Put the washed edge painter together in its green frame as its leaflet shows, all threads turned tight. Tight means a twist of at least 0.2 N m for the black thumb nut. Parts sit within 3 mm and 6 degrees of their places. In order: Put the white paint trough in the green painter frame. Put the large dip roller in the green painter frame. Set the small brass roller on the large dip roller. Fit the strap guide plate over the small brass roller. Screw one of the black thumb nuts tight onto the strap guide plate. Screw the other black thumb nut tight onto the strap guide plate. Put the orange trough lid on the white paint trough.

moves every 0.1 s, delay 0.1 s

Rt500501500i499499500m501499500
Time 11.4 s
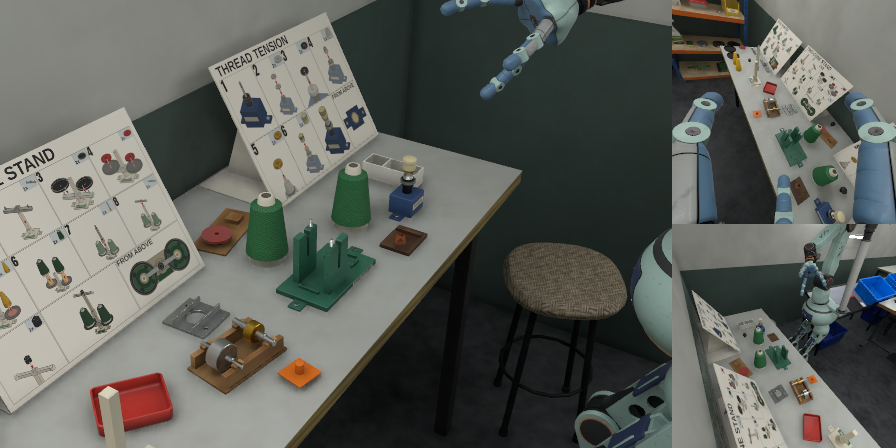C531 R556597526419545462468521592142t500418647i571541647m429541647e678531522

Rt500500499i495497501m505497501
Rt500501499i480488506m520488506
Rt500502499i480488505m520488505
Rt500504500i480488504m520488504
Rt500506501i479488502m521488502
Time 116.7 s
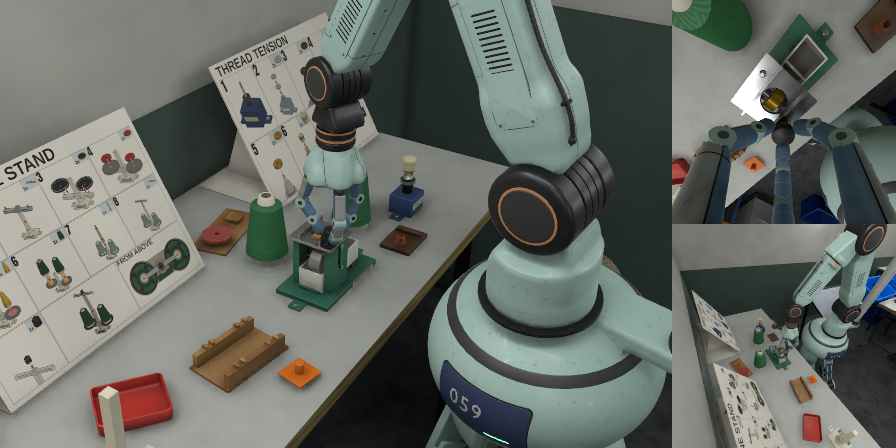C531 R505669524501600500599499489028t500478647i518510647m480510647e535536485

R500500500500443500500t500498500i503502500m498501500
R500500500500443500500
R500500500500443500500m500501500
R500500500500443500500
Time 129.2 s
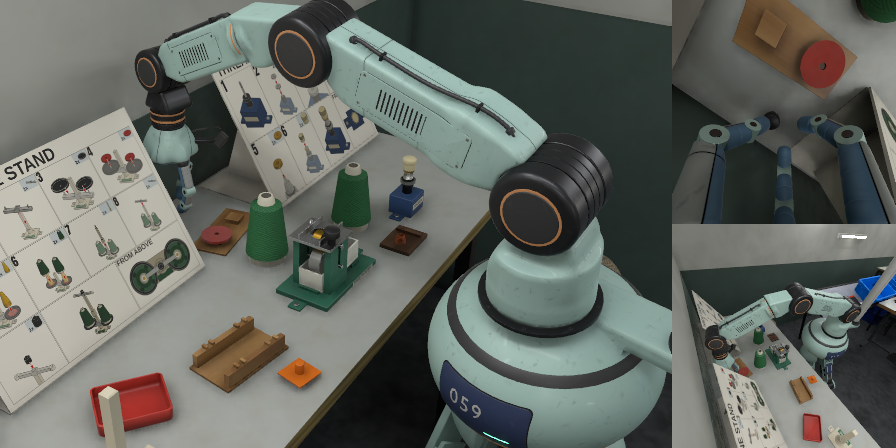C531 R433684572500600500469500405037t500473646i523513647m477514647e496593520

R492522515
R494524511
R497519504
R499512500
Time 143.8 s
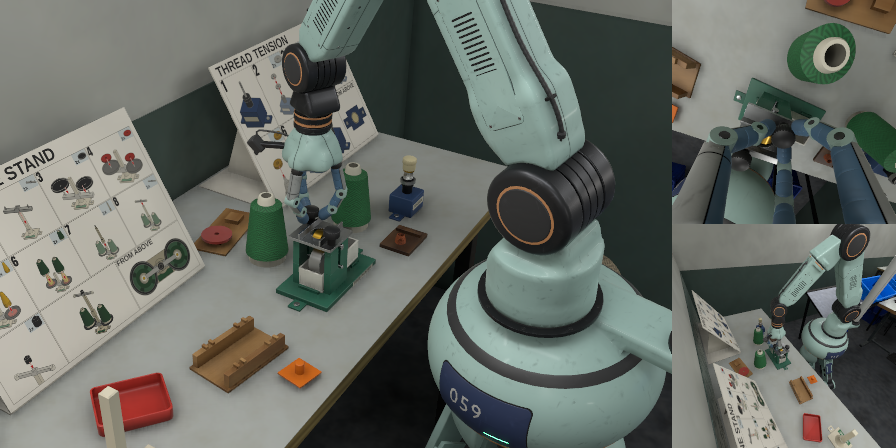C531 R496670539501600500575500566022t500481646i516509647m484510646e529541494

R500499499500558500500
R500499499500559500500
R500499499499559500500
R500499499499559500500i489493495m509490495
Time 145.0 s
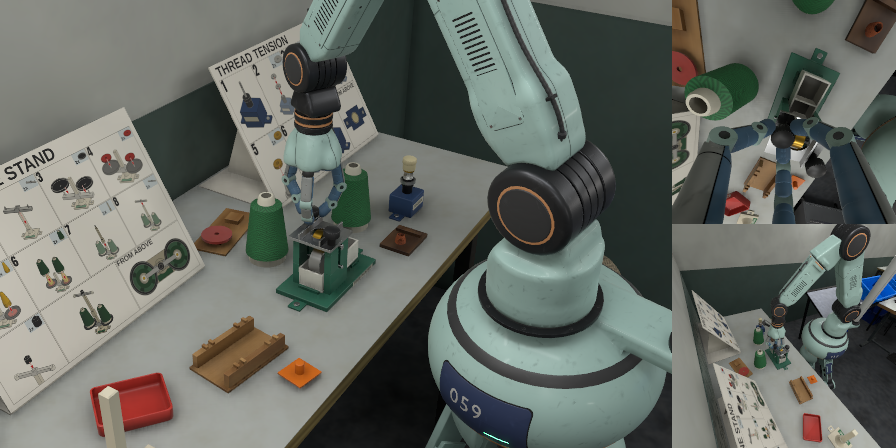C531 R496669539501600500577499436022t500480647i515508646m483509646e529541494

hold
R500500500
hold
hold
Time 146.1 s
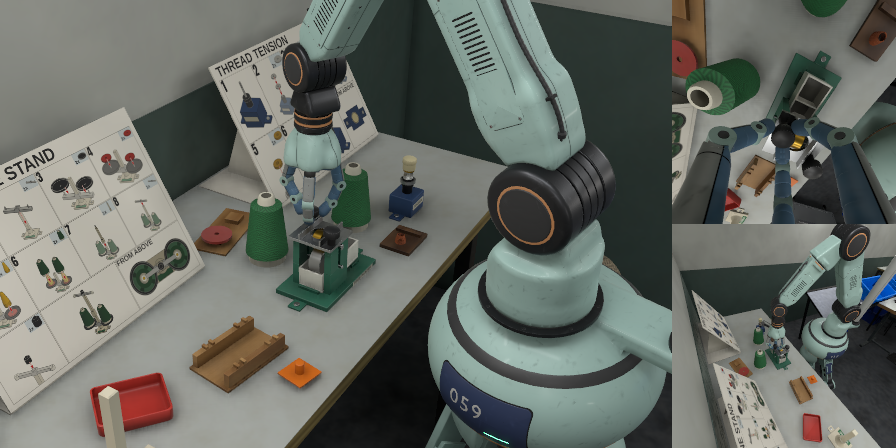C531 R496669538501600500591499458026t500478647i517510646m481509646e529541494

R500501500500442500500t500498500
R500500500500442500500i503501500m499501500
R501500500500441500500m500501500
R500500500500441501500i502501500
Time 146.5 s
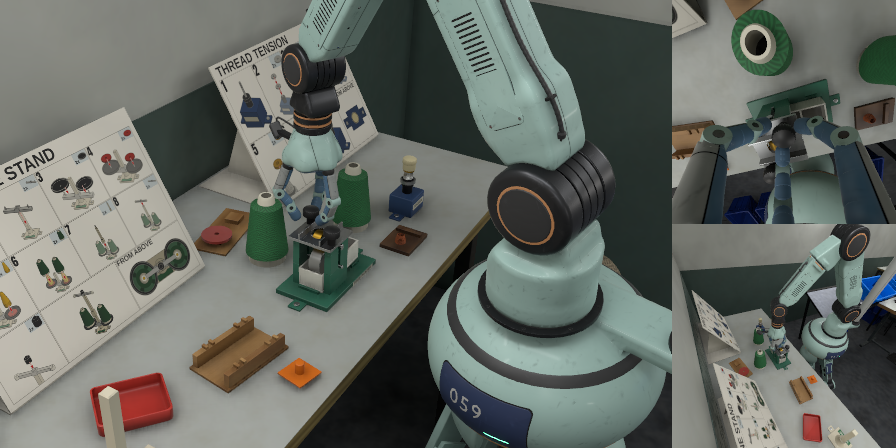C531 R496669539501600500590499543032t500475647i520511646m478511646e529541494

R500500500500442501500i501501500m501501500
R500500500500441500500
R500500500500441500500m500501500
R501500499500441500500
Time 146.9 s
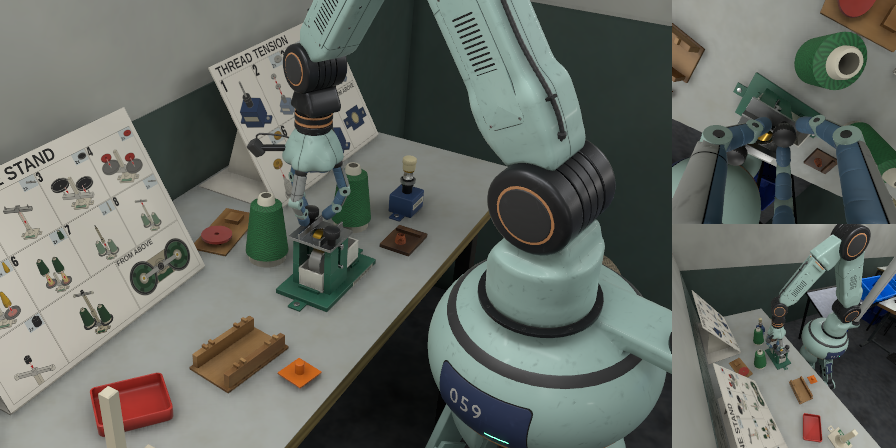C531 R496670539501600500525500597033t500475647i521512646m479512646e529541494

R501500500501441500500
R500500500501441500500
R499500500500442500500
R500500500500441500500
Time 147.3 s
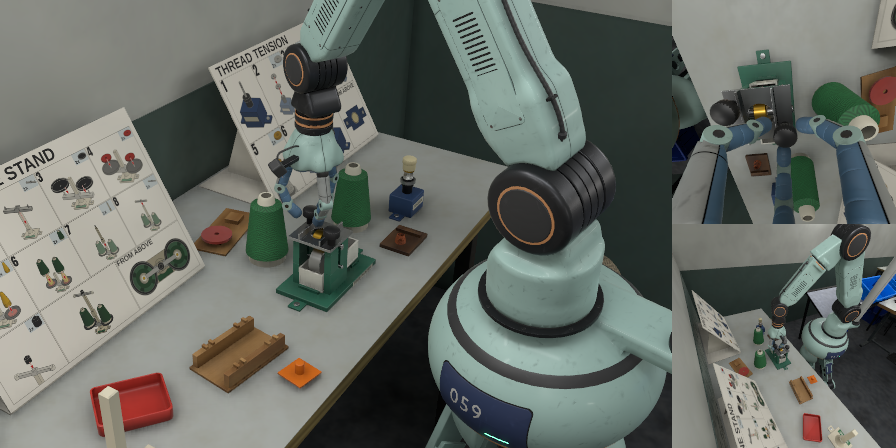C531 R496669538500600500441500580033t500475647i521512646m479512646e529541494

R500500500500441500500
R500500500500442500500
R500500500501442499500
R500500500501441500500
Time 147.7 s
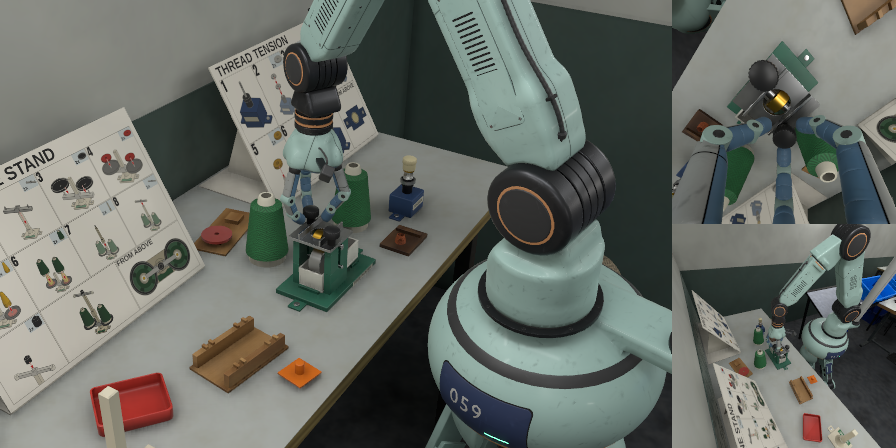C531 R496669538500600500400501505033t500475647i521512646m479512646e529541494

R499499500500442500500
R500500500500442500500
R500500500500441500500
R500500500500441500500
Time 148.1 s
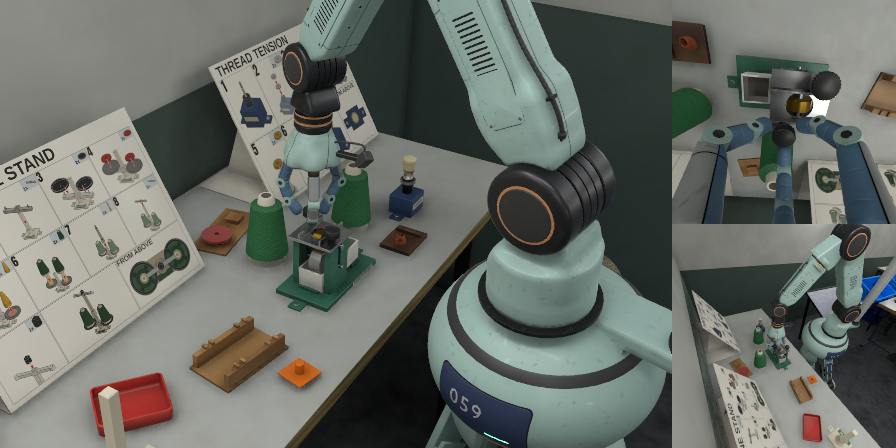C531 R496669538500600500432500427033t500475647i521512646m479512646e529541494

R500500500501441500500
R500500500501442500500
R500500500500446500500
R500500500500466500500
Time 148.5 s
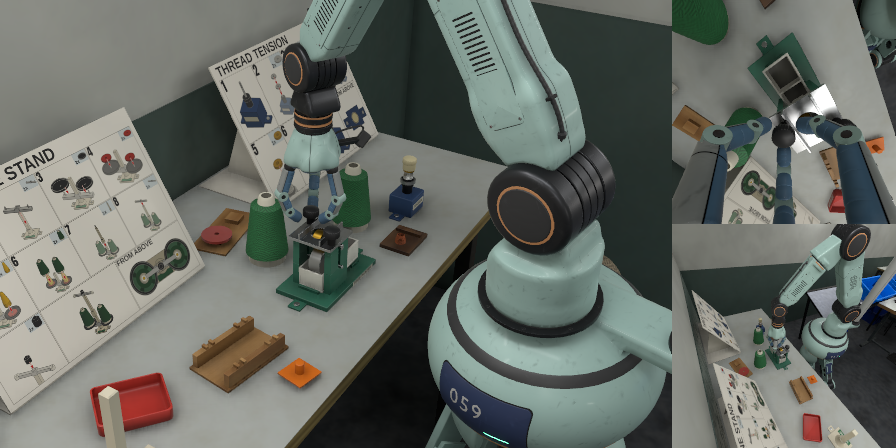C531 R496669538501600500513500401033t500475647i521512646m479512646e529541494

R500500500500488500500
hold
hold
Rt500505500i496498500m508495500
hold
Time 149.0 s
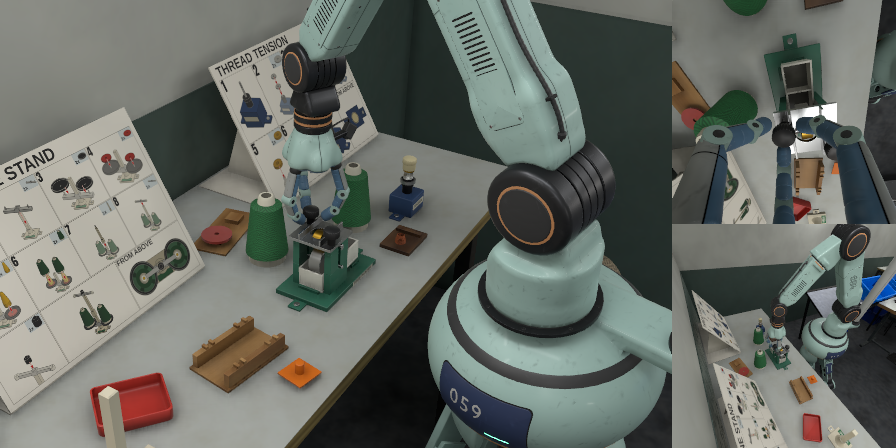C531 R496669538501600500533499406033t500476647i521512646m479512646e529541494

Rt500505500i496498500m504498500
R500500500500505500500t500505500i496498500
R501500500500525500500t500500499i498499500m500500499
R501500500500547500500t500504498i496498498m506496497
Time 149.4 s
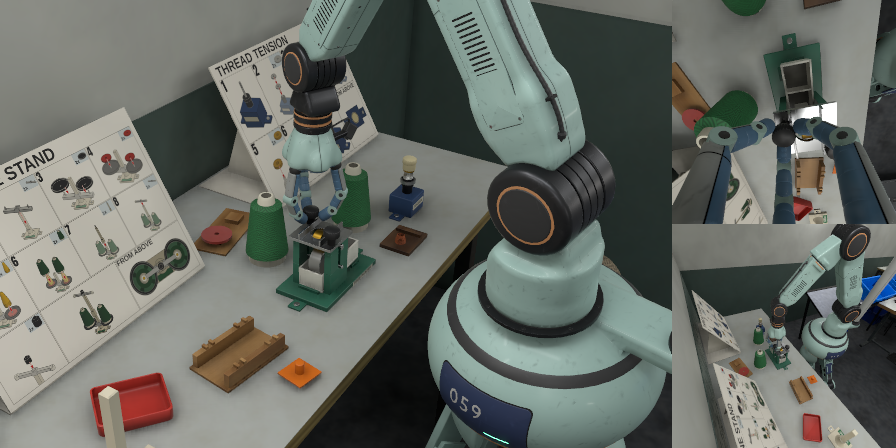C531 R496669539501600500525499403024t500480647i518510647m483510647e529541494

R500500499500557500500t500507497i492496496m511493495
R499500500500558500500t500510496i490495494m514491493
R500500500500558500500i491496495m512491494
R500500500499558500500
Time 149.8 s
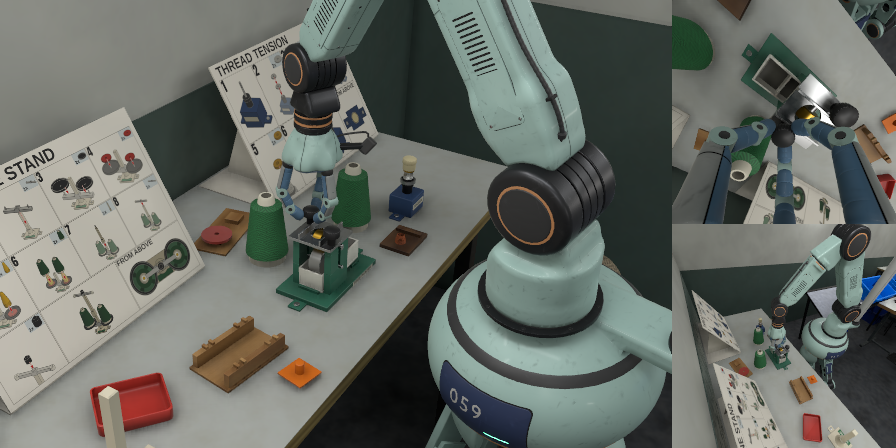C531 R496669538501600500445500417021t500481646i516509646m485510646e529541494

R500499500499558500500i491496496m510491495
R501499500500559500500
R501500500500559500500m511490494
R500500500499558500500
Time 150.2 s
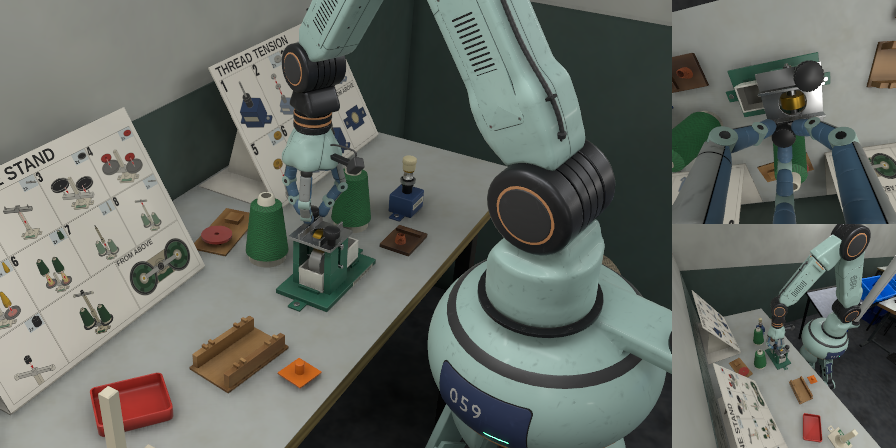C531 R496669539501600500401501489021t500481646i516509646m484510647e529541494

R500499500499558500500
R501499500500559500500
R501500499500559500500
R500499499500559500500i490496496m510489494
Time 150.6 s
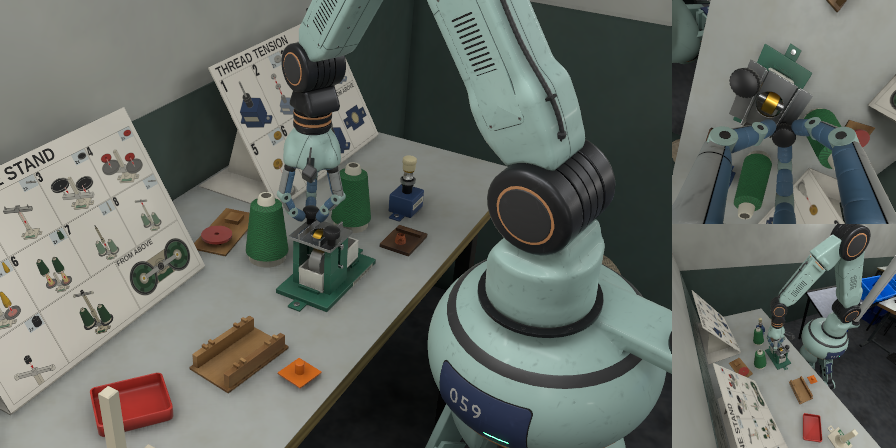C531 R496669539501600500428501569021t500481646i516509646m485510647e529541494

R500499499500559500500
R500499499500558500500
R501499500500559501500
R501500500500559501500
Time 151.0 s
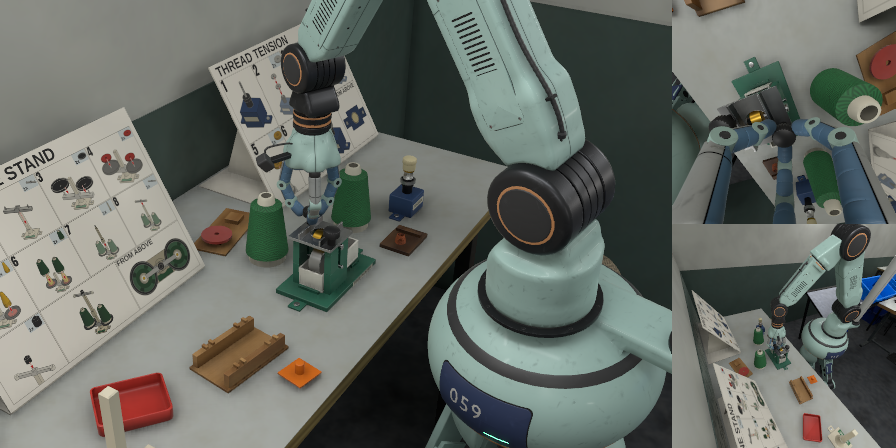C531 R496669539501600500508500600021t500481646i516509646m485510647e529541494

R500500499499559500500
R500499499499558500500i489497495m509489494
R500499499500559500500
R500499499500558500500
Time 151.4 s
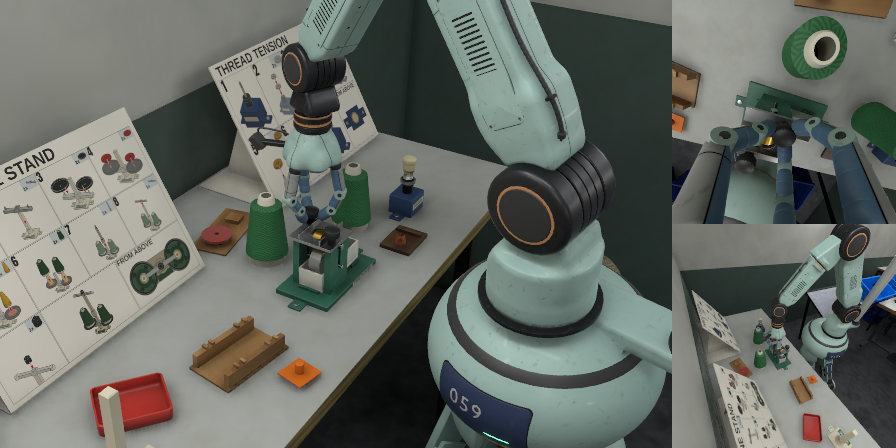C531 R496669539501600500582499558021t500481646i516509646m485510647e529541494

R500499499500558500500
R500499500500559500500
R500499499500559500500
R500499499500555500500
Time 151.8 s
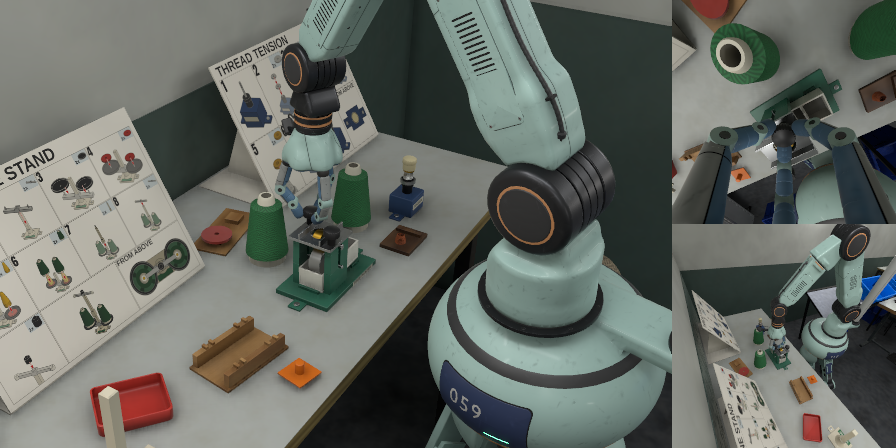C531 R496669539501600500596499473021t500481646i516509646m485510647e529541494

R500499500500534500500t500508497i491498497m508489495
Rt500509496i490497496m509489494
Rt500508497i492498497m508490495
Rt500507497i495499497m507492496
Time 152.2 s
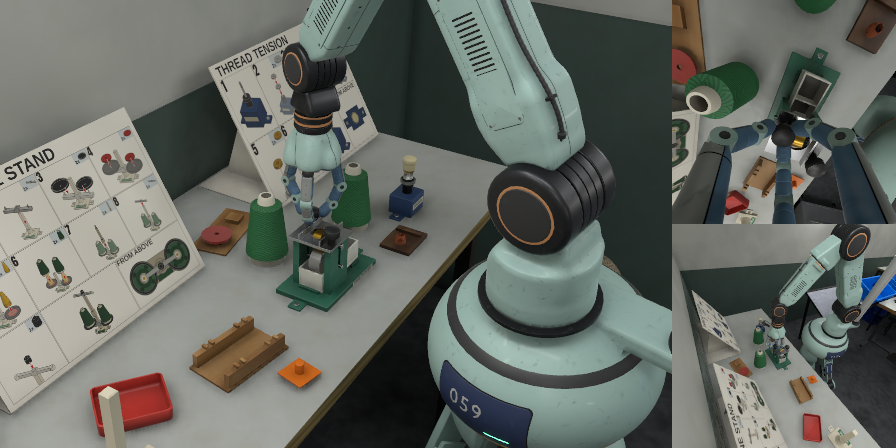C531 R496669539501600500578499437021t500480647i515510646m484509647e529541494

hold
hold
Ri495498498
R499499500
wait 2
Rt500505498i496498499m506493497
R500499500500496500500t500502499i499499499m502498499
R500499500500475500500t500499500i501501500m499501500
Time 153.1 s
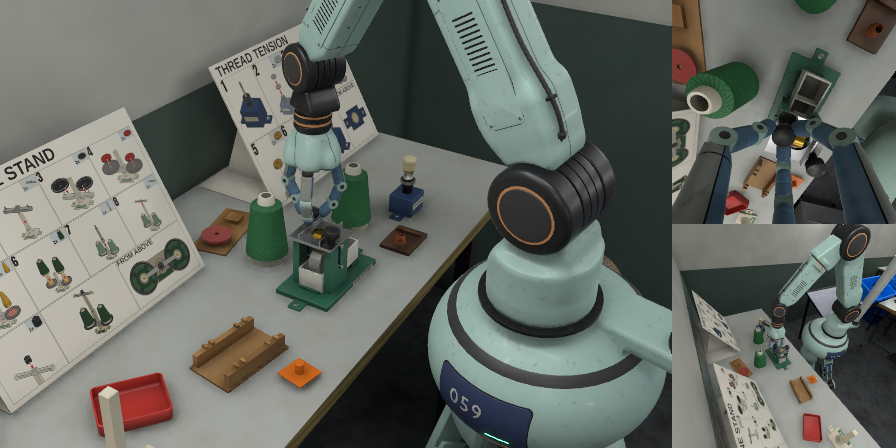C531 R496669539501600500578499438022t500481647i516511646m484509647e529541494

R500500500500453500500t500497500i503502500m497502500
R500500500500444500500t500496500i504502500m497502500
R500500500500442500500
R500500500500442500500i501500500m497502500
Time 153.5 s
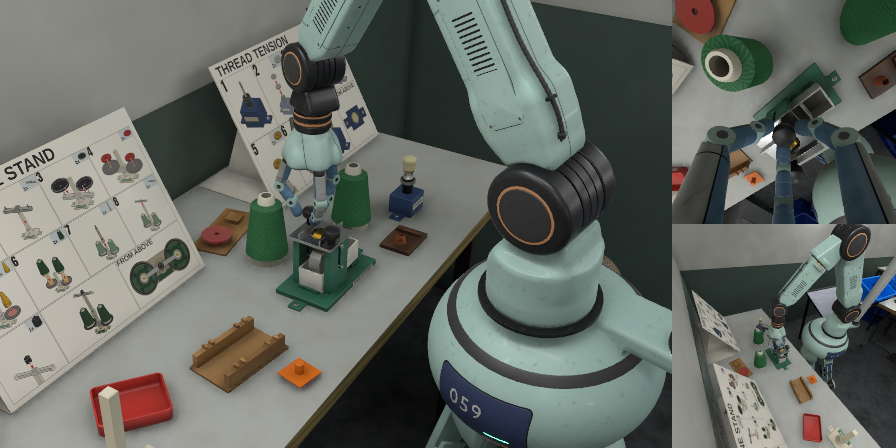C531 R496669539501600500600499501029t500477647i519513646m481510647e529541494

R500500500500441500500t500499500i501499500
R500500500500441500500m499501499
R500500500500441500500
R500500500500442500500i501500501
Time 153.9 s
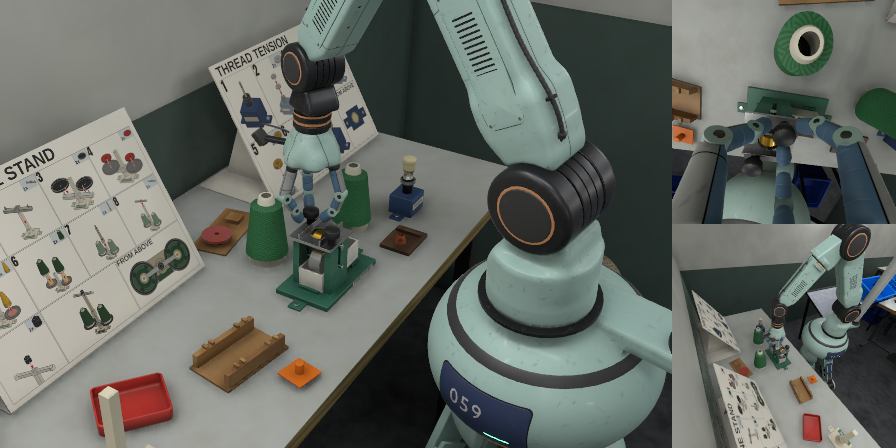C531 R496669539501600500563499578032t500476647i520512646m479512647e529541494

R500500500500442500500
R500500500500441500500
R500500500500441500500
R500500500500442500500
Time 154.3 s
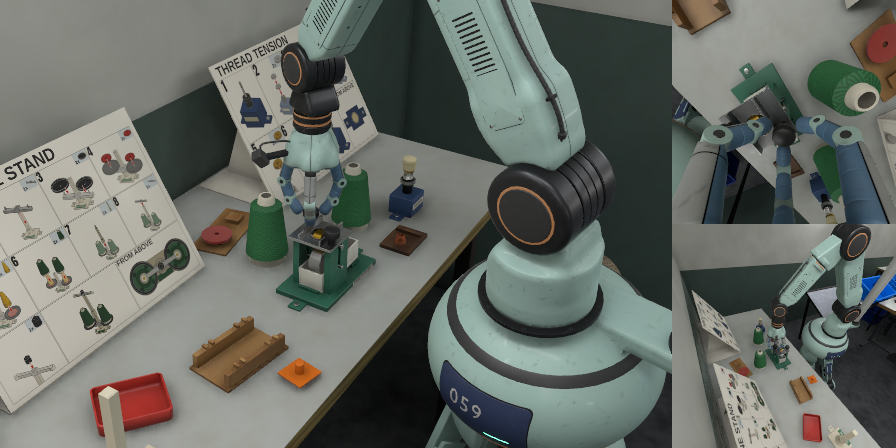C531 R496669539501600500480500598033t500476647i521512647m479512646e529541494

R500500500500442500500
R500500500500441500500
R500500500500441500500
R500500500500442500500
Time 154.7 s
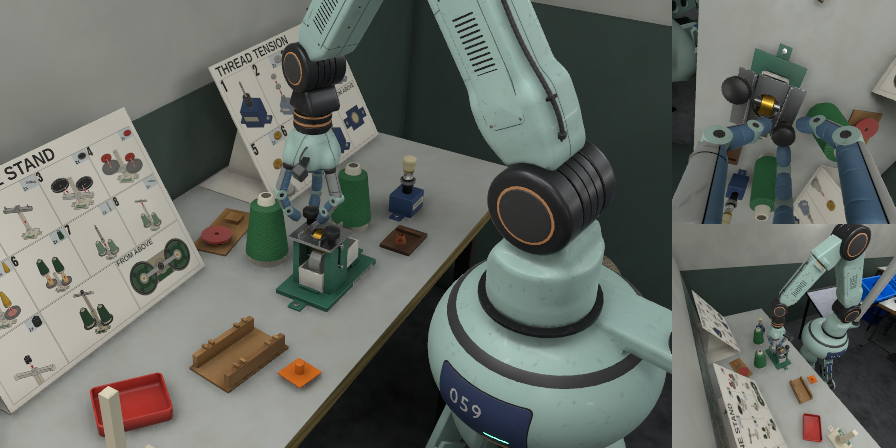C531 R496669539501600500412501547033t500476647i521512647m479512646e529541494

R500500500500442500500
R500500500500442499500
R500500500500441499500
R500500500500441500500
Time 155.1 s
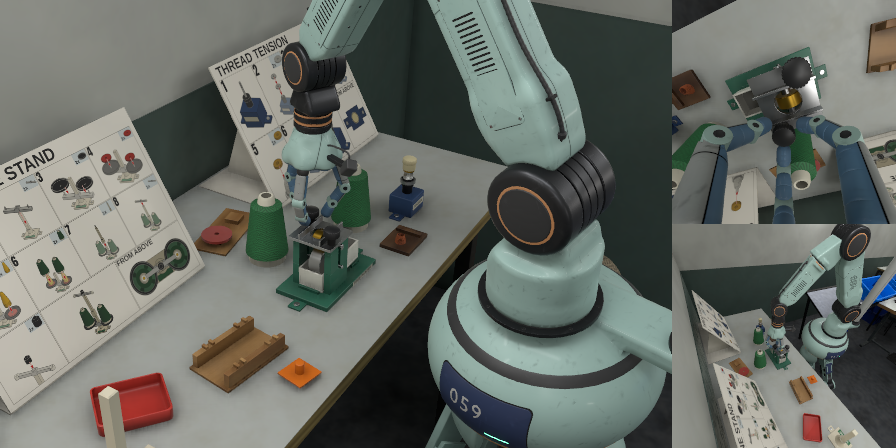C531 R496669539501600500408501462033t500476647i521512647m479512646e529541494

R500500500500442500500
R500500500500441500500
R500500499500441500500
R500500500500442501500
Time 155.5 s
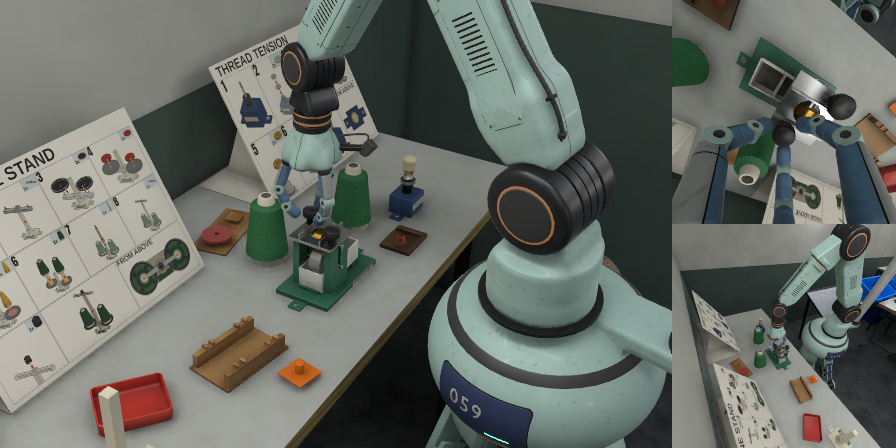C531 R496669539501600500471500404033t500476647i521512647m479512646e529541494

R500500500500446501500
R500500500501466500500
hold
R500500500500498500500
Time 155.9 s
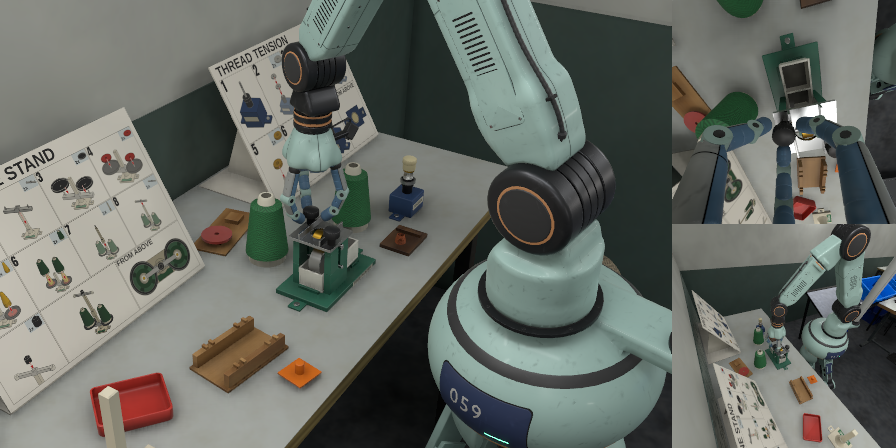C531 R496669538501600500533500406033t500476647i521512647m479512646e529541494

hold
hold
hold
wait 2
R501501500
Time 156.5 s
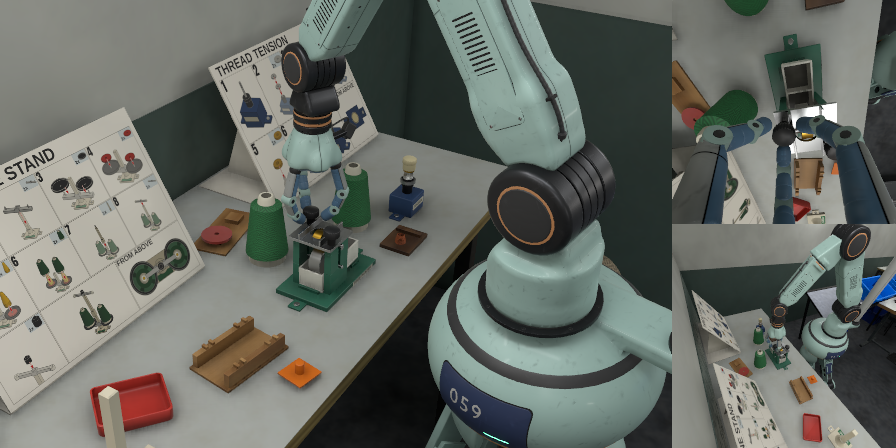C531 R496669538501600500533500406033t500476647i521512647m479512646e529541494

hold
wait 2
Rt500505500i495497500m504498500
R500500500500501500500
Rt500505500i495497499m504498500
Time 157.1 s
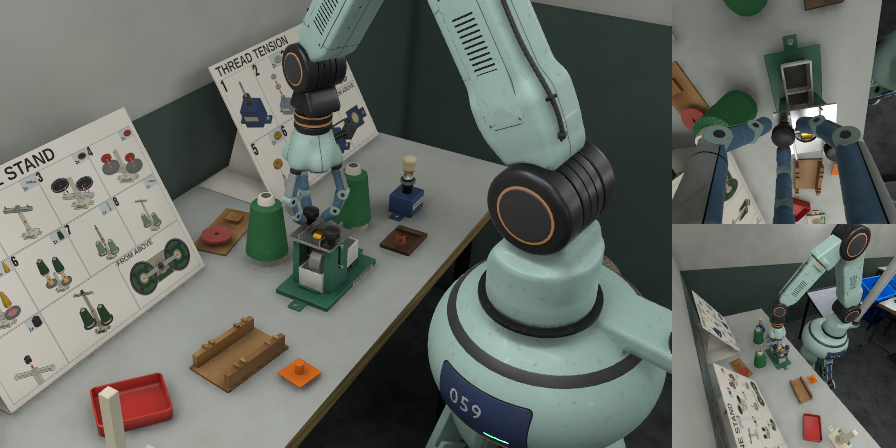C531 R496669538501600500533500406029t500478647i519511647m480511646e529541494

R500500500500505500500t500503500i495497499m504498500
R500500500500525500500t500500499m504498500
R500500499500546500500t500503499i496498499m503498499
R500500500500556500500t500507497i492496496m506496496
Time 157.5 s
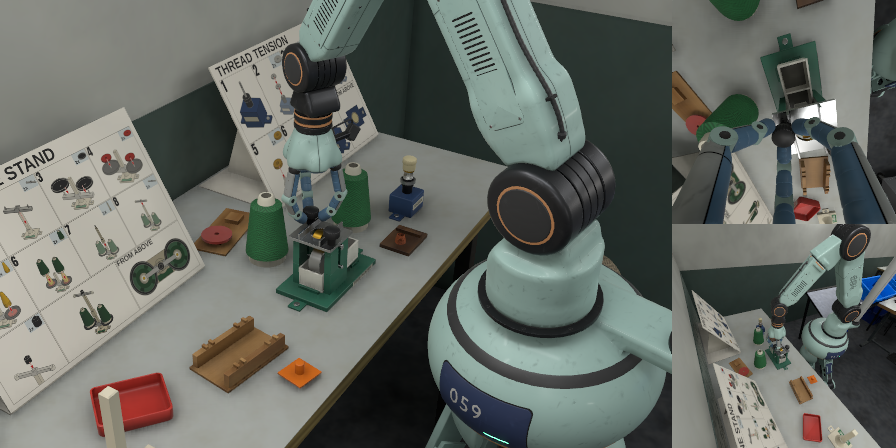C531 R496669538501600500507500400024t500479647i517509647m483510647e529541494

R500500500500558500500t500511496i488495494m510493494
R500500500500559500500
R500500500500558500500
R500499500500559500500
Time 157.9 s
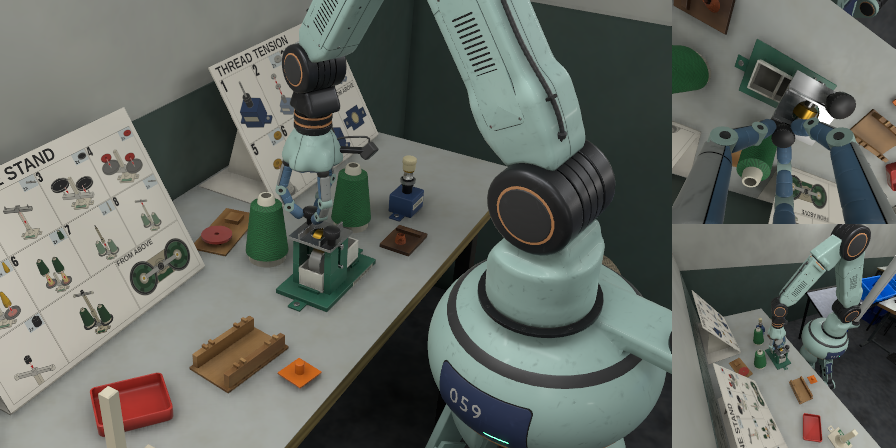C531 R496669538501600500429501430022t500481647i517507647m483510646e529541494

R499500500500559500500i486499494
R499500500500559501500i486502495m511491494
R499499500500558501500
R500499501500559500500
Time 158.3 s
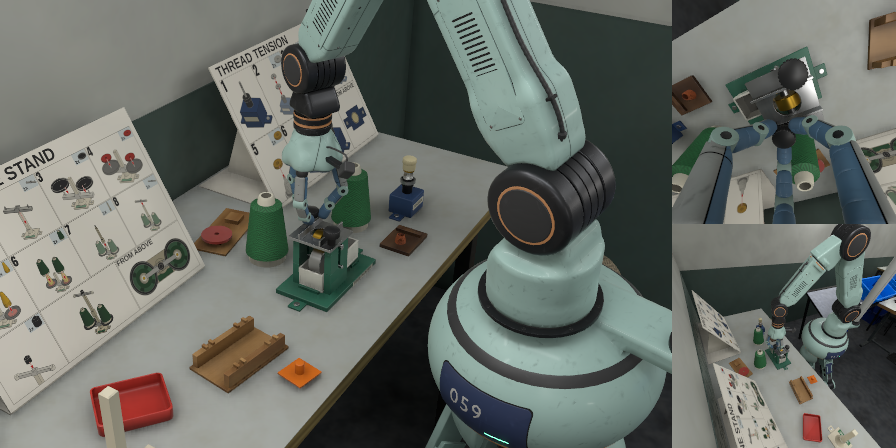C531 R496670538501600500401501510021t500482646i517506646m482510646e529541494

R500500501500559500500
R500499501500558500500
R500499501500558500500t500507497i486500495m511492495
R501500501500559500500
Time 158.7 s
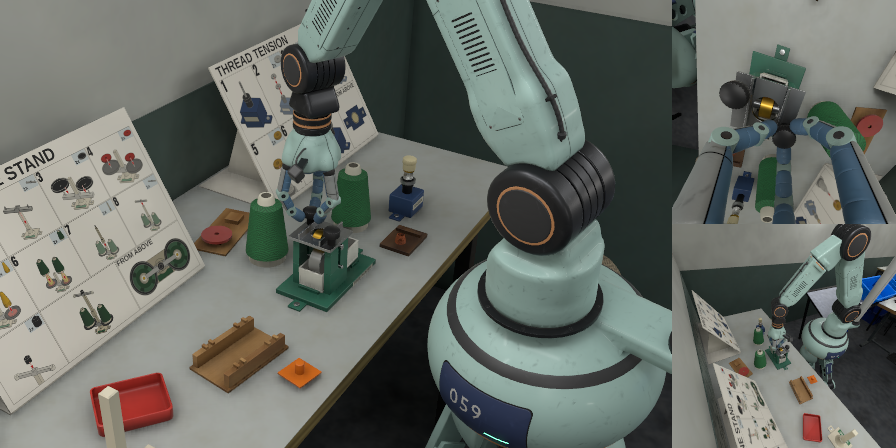C531 R496669538501600500444501583021t500482646i516507646m482510646e528541494

R501499501500559501500
R501499500500558501500
R502500500500559500500
R502500500499559500500
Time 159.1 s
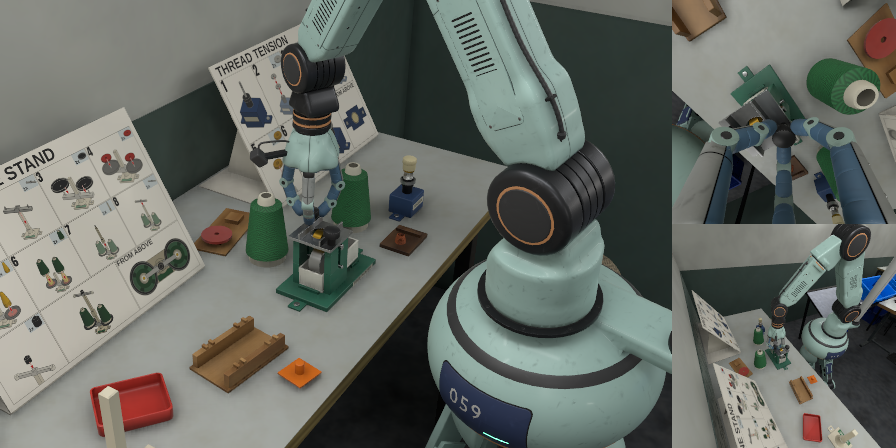C531 R495669538501600500528500596021t500482646i516509647m483510647e529541494

R502500500499559500500
R502499499500559500500i486500495m511492494
R502499499500558500500
R502500499500558500500
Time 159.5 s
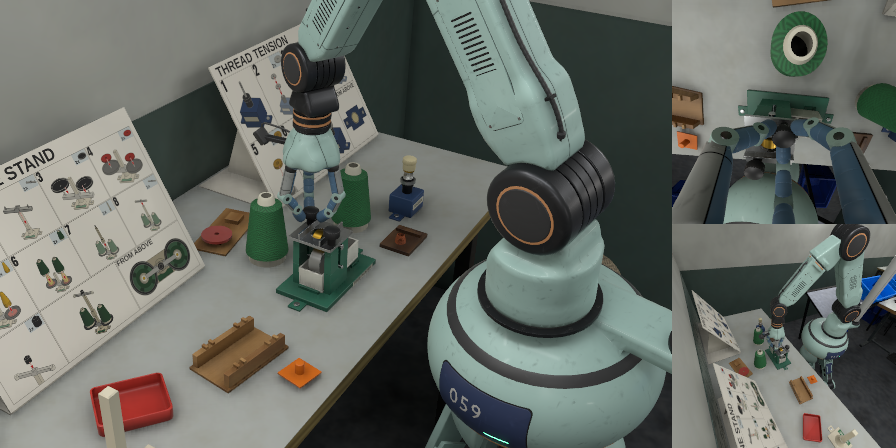C531 R496669539501600500592499539021t500482646i515509647m482509647e529541494

R501500498499559500500i487498494m512492493
R501499498499559500500m512493494
R501500498500555500500
R500500498500535500500
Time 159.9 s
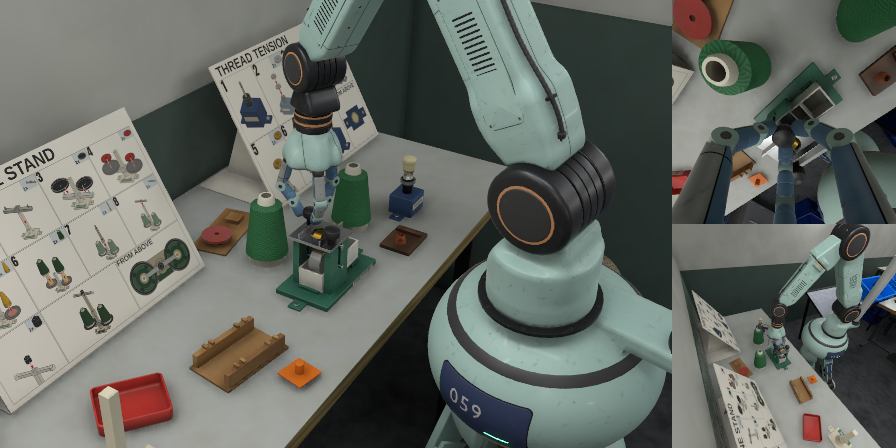C531 R496669539501600500589499455021t500482647i515510646m483511646e529541494

hold
hold
Ri488498495m510491494
R500500500500500500500
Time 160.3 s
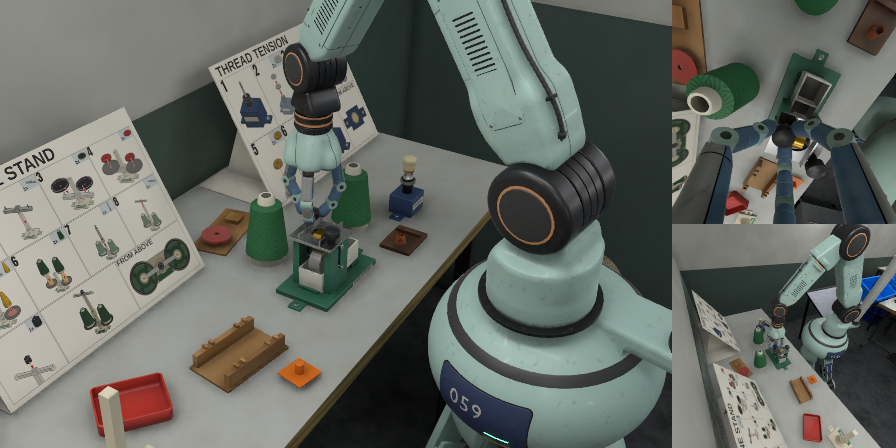C531 R496669539501600500578500438021t500481647i515510646m483511646e529541494

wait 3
R500500500
hold
hold
Ri490497496m510490494
